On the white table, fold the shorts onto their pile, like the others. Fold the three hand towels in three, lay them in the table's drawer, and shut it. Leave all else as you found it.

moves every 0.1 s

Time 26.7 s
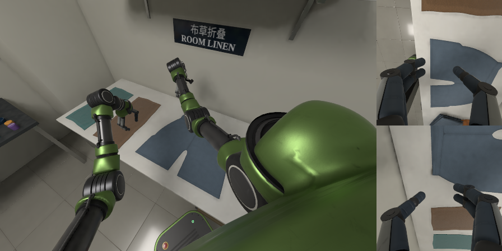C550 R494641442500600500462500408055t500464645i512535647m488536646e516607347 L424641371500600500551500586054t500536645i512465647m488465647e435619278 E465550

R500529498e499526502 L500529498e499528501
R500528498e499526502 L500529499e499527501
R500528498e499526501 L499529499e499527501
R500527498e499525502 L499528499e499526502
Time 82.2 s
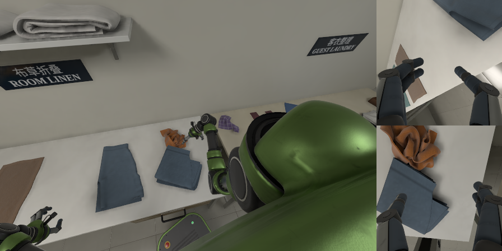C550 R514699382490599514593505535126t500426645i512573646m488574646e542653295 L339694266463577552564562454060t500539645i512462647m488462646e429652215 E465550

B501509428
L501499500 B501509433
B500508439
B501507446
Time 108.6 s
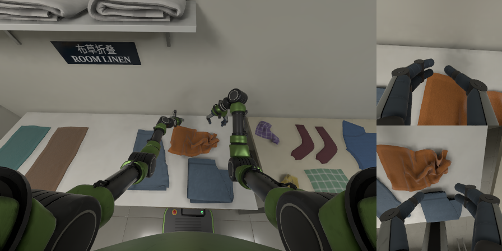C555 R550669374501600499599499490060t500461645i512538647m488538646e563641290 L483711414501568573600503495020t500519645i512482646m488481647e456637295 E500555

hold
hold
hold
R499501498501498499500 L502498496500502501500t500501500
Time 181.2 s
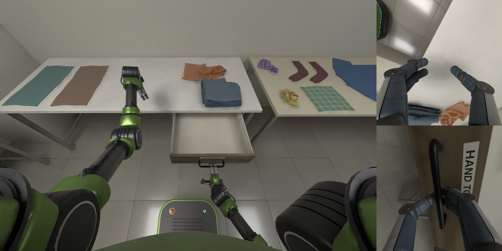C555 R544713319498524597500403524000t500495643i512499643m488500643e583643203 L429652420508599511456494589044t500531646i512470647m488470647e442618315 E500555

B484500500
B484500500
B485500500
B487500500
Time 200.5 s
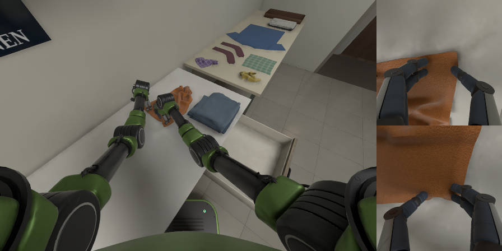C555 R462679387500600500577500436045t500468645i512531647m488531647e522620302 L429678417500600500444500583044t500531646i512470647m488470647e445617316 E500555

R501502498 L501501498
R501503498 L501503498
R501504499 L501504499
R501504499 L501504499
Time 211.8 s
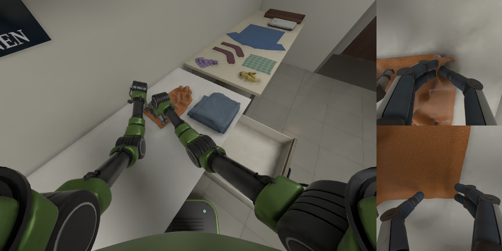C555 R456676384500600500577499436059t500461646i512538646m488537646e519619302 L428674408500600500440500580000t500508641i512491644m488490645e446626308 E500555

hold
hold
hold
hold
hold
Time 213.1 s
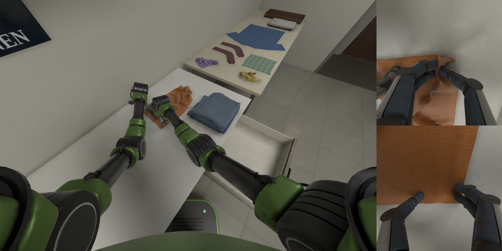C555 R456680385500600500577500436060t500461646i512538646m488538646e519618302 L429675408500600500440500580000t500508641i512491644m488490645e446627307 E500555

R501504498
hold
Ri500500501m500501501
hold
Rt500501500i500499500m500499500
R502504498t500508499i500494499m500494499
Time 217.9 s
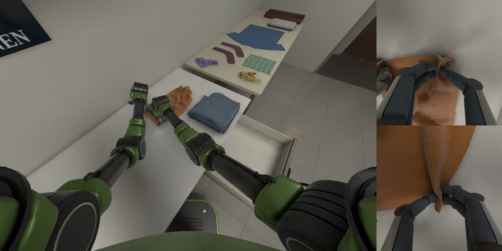C555 R455681386500600500577500436006t500489643i512512644m488512644e518617303 L428675408500600500440500580000t500507641i512491644m488490645e446627308 E500555

Rt500492502i500507502m500507502
R502504498t500491502i500508502m500508502
R502504498t500491502i500508502m500509502
R502504498t500492502i500508502m500508502
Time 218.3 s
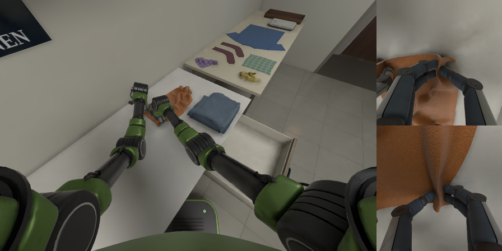C555 R455681386500600500577500436018t500482644i512516645m488517645e518617303 L428675408500600500440500580000t500507641i512491644m488490645e446627308 E500555

R502504498t500498501i500503501m500503502
Rt500505499i500497500m500497500
R502503498t500512496i500492498m500492498
Rt500516494i500488497m500489497
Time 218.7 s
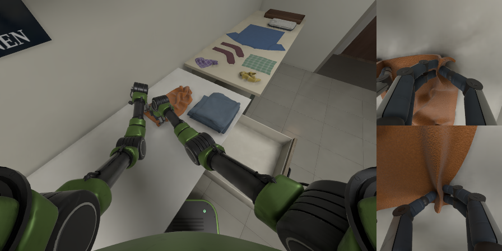C555 R455681386500600500577500436007t500489642i512513644m488513644e518617303 L428675408500600500440500580000t500507641i512491644m488490645e446627308 E500555

Rt500516493i500487496m500488496
Rt500511495
R501502498t500512495i500490497m500490497
Rm500491497
R501503498
Rt500511495i500491497m500492497
Rt500510496i500492497m500493498
Rt500509497i500492498
Rt500514494i500488496m500489496
R501504498t500520489i500483493m500484493
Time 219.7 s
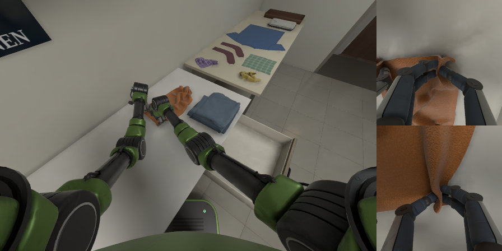C555 R455681386500600500577500436002t500491642i512510644m488510644e518616304 L428675408500600500440500580000t500507641i512491644m488490645e446627308 E500555

R501504499t500522487i500481491m500482492
R501503499
hold
hold
hold
R501503498
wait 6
R501500497 L500498499
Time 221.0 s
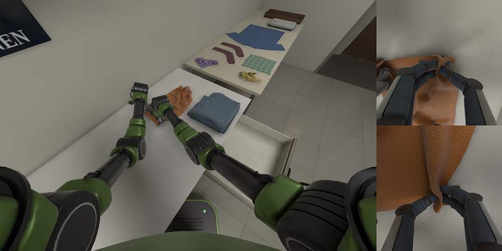C555 R455681386500600500577500436001t500492642i512510644m488510644e518616304 L428675408500600500440500580000t500507641i512491644m488490645e446627308 E500555

R500496496 L499496498
R498490495 L497493496
R497484493 L496490494
R496478492 L495488493
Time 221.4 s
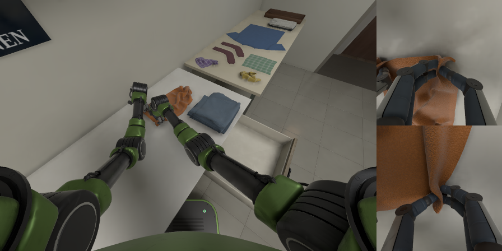C555 R454679385500600500577500436001t500491642i512510644m488509644e518617302 L428674407500600500440500580000t500507641i512491644m488490645e446627307 E500555

R497476492 L496488493
R497479493 L496489494
R498484494 L497492495
R499490496
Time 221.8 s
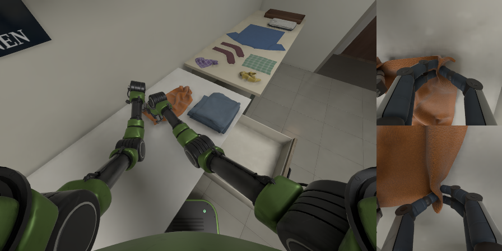C555 R453673383500600500577500436001t500491642i512510644m488509644e518618301 L426671406500600500440500580000t500507641i512491644m488490645e445628306 E500555

hold
L500498498
hold
R501498499
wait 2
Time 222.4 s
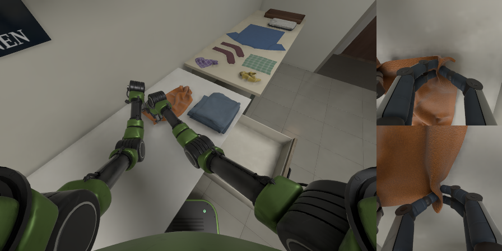C555 R453672382500600500577500436001t500491642i512510644m488509644e518618301 L426670405500600500440500580000t500507641i512491644m488490645e445628306 E500555

hold
R501498499 L501498499
R501495499e500494501 L501495499e500494502
R501489499e500489501 L501489499e500489502
R501483499e500482501 L501483499e500482502
R501477498e500476501 L501476499e500476502
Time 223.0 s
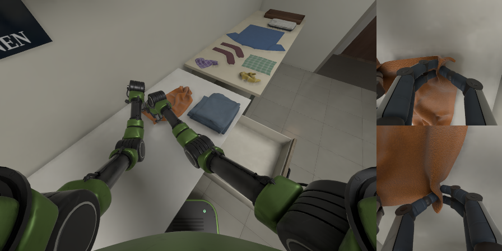C555 R453671382500600500577500436001t500491642i512510644m488509644e518618301 L426670405500600500440500580000t500507641i512491644m488490645e445628306 E500555

R501471498e500472501 L501471499e500472502
R501466498e500470502 L501466499e500469503
R501465499e500469502 L501465499e500469503
R502467499e500469502 L501467499e500469502
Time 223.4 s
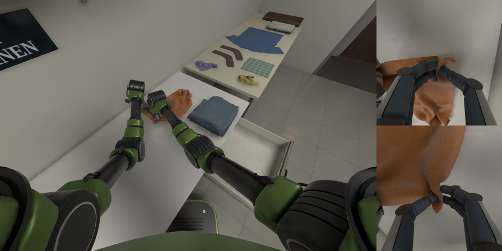C555 R453670382500600500577500436001t500491642i512510644m488509644e517618301 L426669405500600500440500580000t500507641i512491644m488490645e445628306 E500555

R502469499e500469502 L501469499e500469502
R502470499e500469502 L501470499e500469502
R501472498e500469502 L501471499e500470502
R501471498e499470502 L500470499e500470502
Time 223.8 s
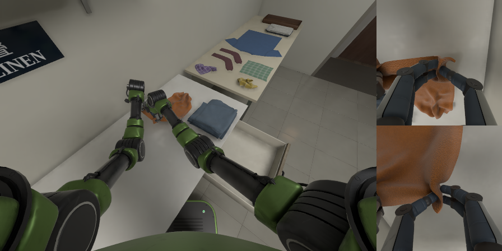C555 R453670382500600500577500436001t500491642i512510644m488509644e518618301 L426669405500600500440500580000t500507641i512491644m488490645e445628306 E500555

R501471498e499470502 L500471499e500470502
R501471499e500470502 L500471499e500470502
R501472499e500470502 L501472498e500471501
R501473499e500470502 L501472498e500471501
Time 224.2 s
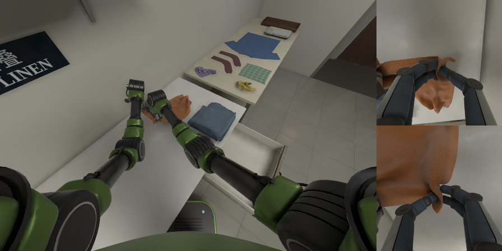C555 R453670382500600500577500436001t500491642i512510644m488509644e518618301 L426669405500600500440500580000t500507641i512491644m488490645e445628306 E500555

R501471499e500470502 L501471498e500470502
R501471498e500470502 L501471499e500470502
R501472498e500470502 L501472499e500470502
R501471498e500470502 L501471499e500470502
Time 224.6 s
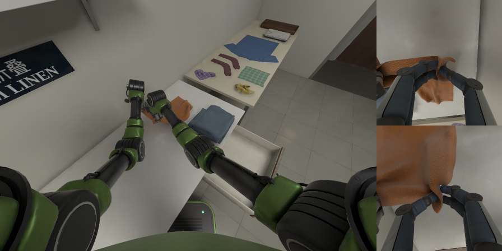C555 R453670382500600500577500436001t500491642i512510644m488509644e518618301 L426669405500600500440500580000t500507641i512491644m488490645e445628306 E500555

R502471499e500470502 L501471499e500470502
R502470499e500470502 L501470499e500470502
R502471499e500470502 L501471499e500470502
R501472498e500470502 L501472499e500470502
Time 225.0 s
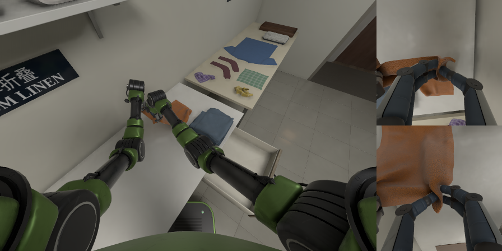C555 R453670382500600500577500436001t500491642i512510644m488509644e518618301 L426668405500600500440500580000t500507641i512491644m488490645e445628306 E500555

R501473498e500470502 L501472499e500470502
R501472498e499470502 L501472498e500470502
R501472498e500469502 L501471498e500470502
R501472499e500469502 L501472498e500470502
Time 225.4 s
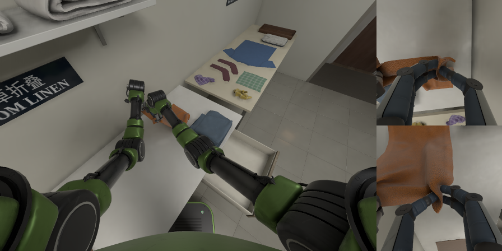C555 R453670382500600500577500436001t500491642i512510644m488509644e518619301 L426669405500600500440500580000t500507641i512491644m488490645e445628306 E500555

R502475499e500469502 L501475499e500470502
R502480499e500473502 L501480499e500473501
R502486499e500480502 L501486499e500480502
hold
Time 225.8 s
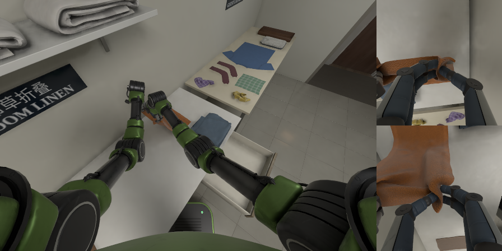C555 R453672382500600500577500436001t500491642i512510644m488509644e518619301 L426670405500600500440500580000t500507641i512491644m488490645e445628305 E500555

hold
hold
R501497498
hold
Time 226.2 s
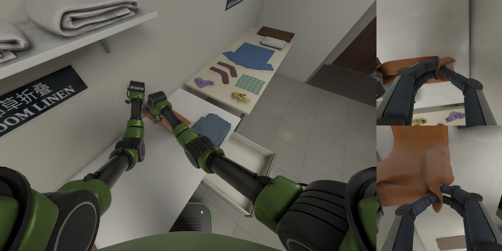C555 R453672382500600500577500436001t500491642i512510644m488509644e518619301 L426671405500600500440500580000t500507641i512491644m488490645e445628305 E500555

hold
hold
hold
hold
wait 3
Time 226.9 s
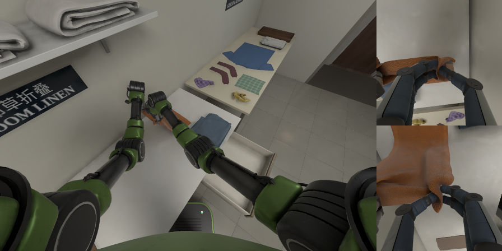C555 R453672382500600500577500436001t500491642i512510644m488509644e518619300 L426671405500600500440500580000t500507641i512491644m488490645e445628305 E500555

R503495497502499499500 L501494496502499499500
R504490495504498498500 L501490492504497498500
R506483493507495496500 L501484487507494496500
R507477490509493495500 L502478483509492495500
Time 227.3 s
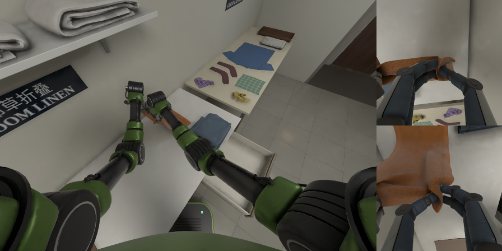C555 R454669381503600504579501438001t500491642i512510644m488509644e518621299 L426668403503600504437498578000t500507641i512491644m488490645e445630303 E500555

R509471489511491493500m500483492 L502472479511490493500
R511467487513491492500 L503467476513489492500
R512464487514490491500 L503465475514488491500
R513463487515489491500 L504465474514487491500
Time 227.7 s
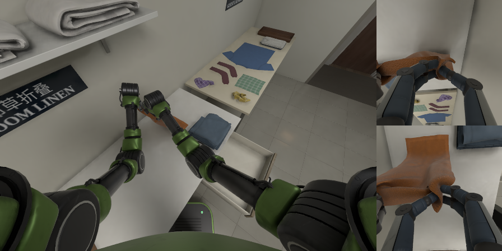C555 R457659378510598519584502447001t500491642i512510644m488509644e519626294 L427658397510598519428494569000t500507641i512492644m488491645e444637295 E500555

R513463488515489491500 L504464475514487490500m500519491
R513463488515489491500 L506464476514487490500
R512463488515489491500 L507464477515487490500
R513462489515489491500 L508464478515487491500
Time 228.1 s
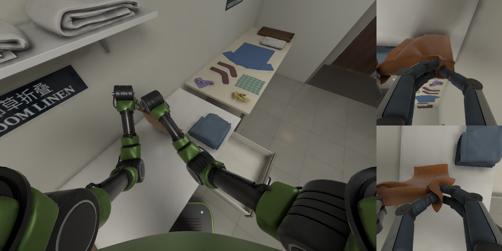C555 R460647376515592536591502458001t500492642i512510645m488508644e520630289 L428647390516592536418492557000t500507641i512492644m488491645e444642288 E500555

R513461488515489492500 L509461478515488493500
R515458488515489494500 L511459477515488494500
R516456489516489495500 L512456477516488496500
R517455490516489496500 L513456477516488496500
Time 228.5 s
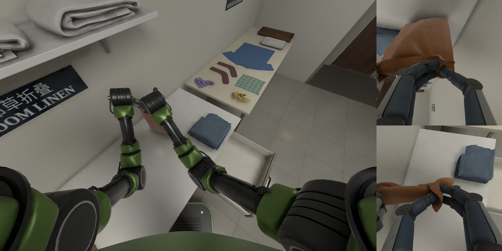C555 R465635373516584552595502469000t500492642i512510644m488508644e522634285 L431635384516583553411489544000t500507641i512492643m488492644e446645282 E500555

R518455491516489497500 L513455477516489497500
R518455491516489497500 L514455478516489497500
R519455492516488497500 L515455478516489497500
R519455494516488497500i500481491 L515455479516488497500
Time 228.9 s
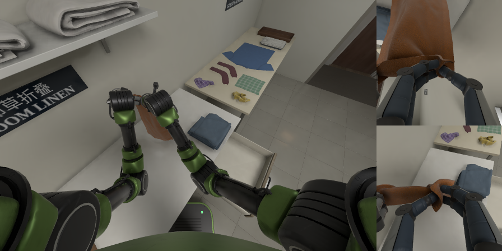C555 R470621371510573568598503482000t500492642i512510644m488508644e524637282 L435621378511572568406485531000t500507641i512492643m488492644e449647278 E500555

R519455495516489497500 L516455480516488497500
R519456496516489497500 L516456480515489497500
R518459496515490497500 L516459482514490497500
R517463497513491497500 L515463484513491497500
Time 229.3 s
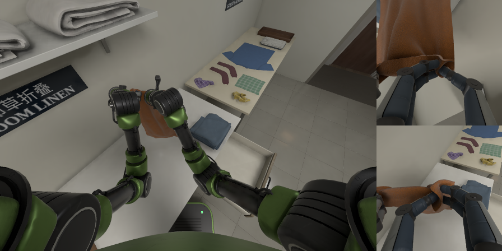C555 R475607371504560580600502494000t500492642i512510645m488508644e527638281 L439607373504560580403484517000t500507641i512493643m488492644e452647277 E500555

R514469498511493497500 L513469488511492498500
R511477498508495498500 L510477491508494498500
R506485498505496499500 L506485494505496499500
hold
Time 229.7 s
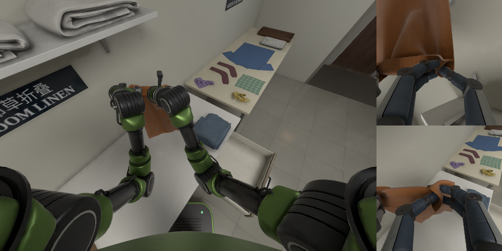C555 R477600371500553585600500500000t500492642i512510645m488508643e528639282 L442600371500553585402485509000t500507641i512493643m488492644e455647278 E500555

hold
hold
hold
hold
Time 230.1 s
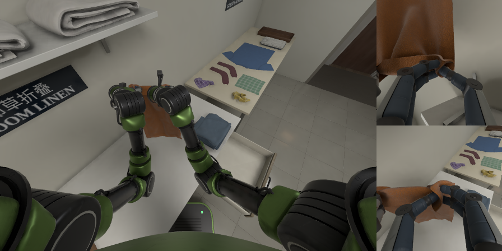C555 R478600371500553585600500500000t500492642i512510645m488508643e528638282 L442600370500553585401485509000t500507641i512493643m488492644e455647278 E500555

R502499499
hold
hold
L501499499
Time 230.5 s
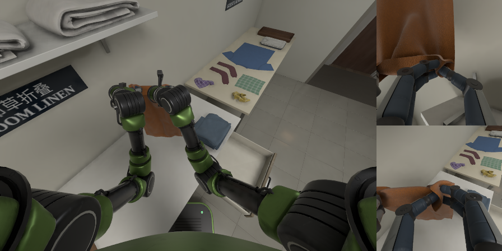C555 R478600371500553585600500500000t500492642i512510645m488508643e528638282 L442600370500553585401485509000t500507641i512493643m488492644e455647278 E500555

hold
hold
R501499498
hold
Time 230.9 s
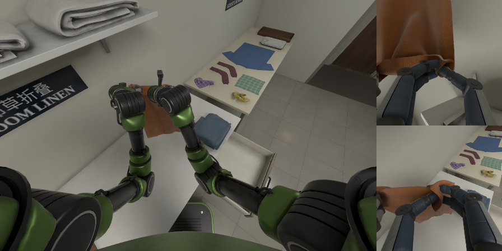C555 R478600371500553585600500500000t500492642i512510645m488508643e528638282 L442600371500553585401485509000t500507641i512493643m488492644e455647278 E500555

hold
hold
hold
hold
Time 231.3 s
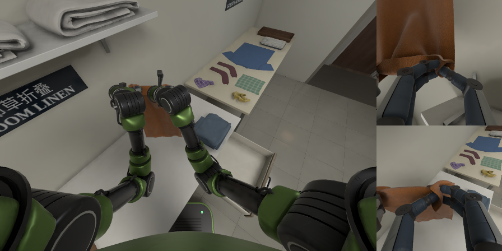C555 R478600371500553585600500500000t500492642i512510645m488508643e528638282 L442600371500553585401485509000t500507641i512493643m488492644e455647278 E500555

hold
B500499504
B499498512
B499496523
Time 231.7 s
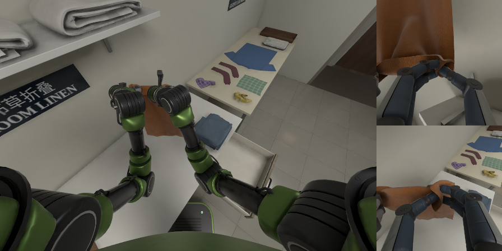C555 R478600371500553585600500500000t500492642i512510645m488508643e529638282 L442600370500553585401485509000t500507641i512493643m488492644e455647278 E500555

B498494533
B498492543
B497491552
B497490561
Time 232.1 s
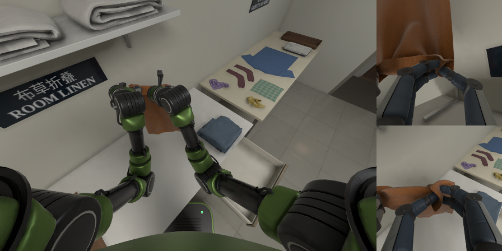C555 R478600371500553585600500500000t500492642i512510645m488507643e529638282 L442600370500553585401485509000t500507641i512493643m488492644e456647279 E500555

B497488568
B497487573
B496486578
B496486581
